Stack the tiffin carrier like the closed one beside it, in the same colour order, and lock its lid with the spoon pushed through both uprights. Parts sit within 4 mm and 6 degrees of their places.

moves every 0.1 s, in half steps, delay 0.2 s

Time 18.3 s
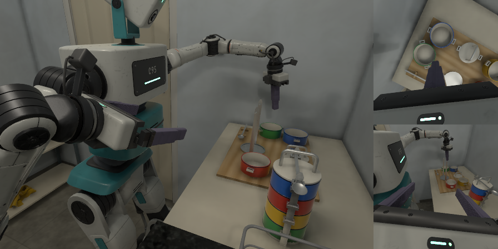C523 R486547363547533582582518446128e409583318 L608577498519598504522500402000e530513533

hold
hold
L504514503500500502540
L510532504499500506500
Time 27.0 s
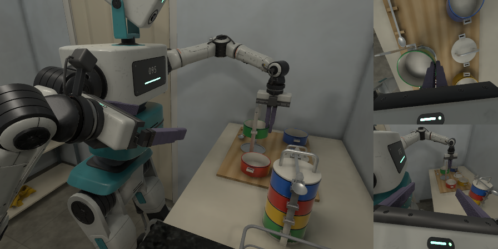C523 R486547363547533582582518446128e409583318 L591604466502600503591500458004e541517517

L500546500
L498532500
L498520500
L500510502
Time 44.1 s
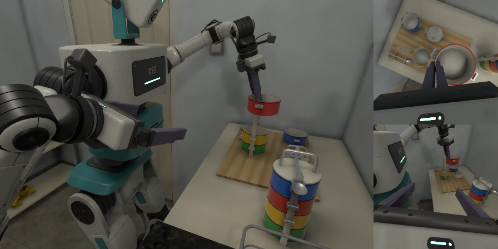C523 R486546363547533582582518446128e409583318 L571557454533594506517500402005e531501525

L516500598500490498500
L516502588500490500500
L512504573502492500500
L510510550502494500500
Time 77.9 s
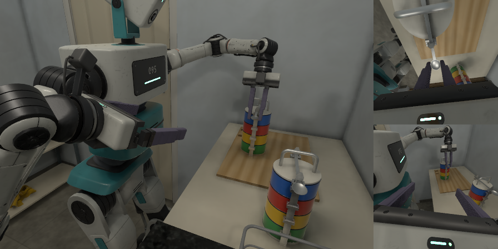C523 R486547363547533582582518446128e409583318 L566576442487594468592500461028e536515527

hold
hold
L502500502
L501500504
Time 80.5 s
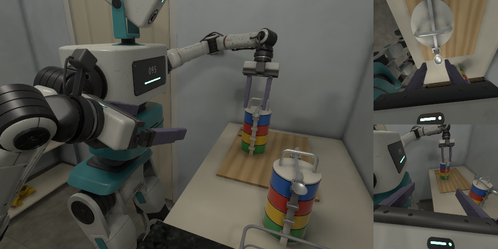C523 R486547363547533582582518446128e409583318 L565564451487594469592500461056e531512533

L428446516
L433452515
L443458513
L456468509
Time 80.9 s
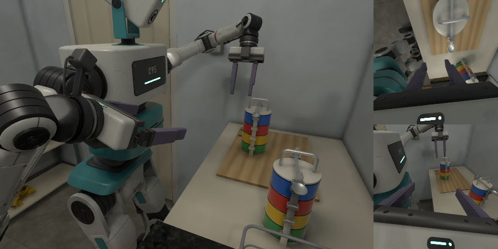C523 R486546363547533582582518446128e409583318 L550553455488594469592499461056e524511539

L471478505
L483488503
hold
hold
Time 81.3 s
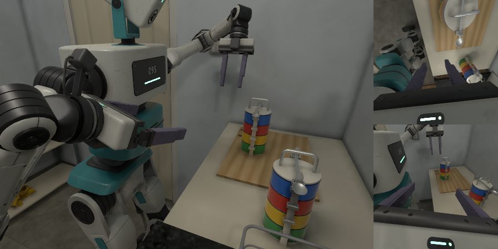C523 R486547363547533582582518446128e409583318 L543547457487594469592499461056e522511541

L500500500
hold
hold
hold
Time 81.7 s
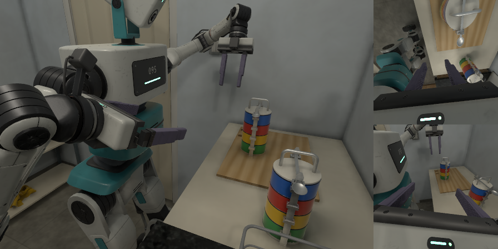C523 R486547363547533582582518446128e409583318 L543547457487594469592500461056e522511541

hold
hold
hold
hold
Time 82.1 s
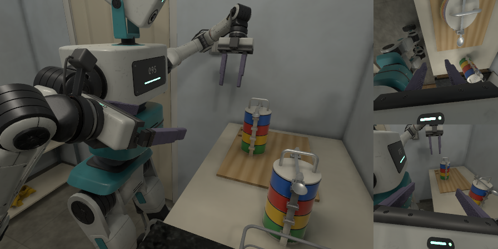C523 R486547363547533582582518446128e409583318 L543547457487594469592500461056e522511541

done
